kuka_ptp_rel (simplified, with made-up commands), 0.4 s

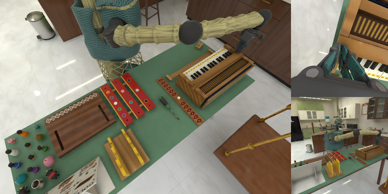R joints 112 15 63 59 119 85 78, 951 -59 160, 0 0 -100, -65 -76 0, 8. Torso joints 456. Base. Camera 481 -998 890, -12 47 -87, 97 23 -1

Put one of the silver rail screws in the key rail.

PTP_REL {A1 -0.23, A2 0.04, A3 -0.09, A4 0.15, A5 -0.12, A6 -0.32, A7 0.08}
GRIP(0.0)
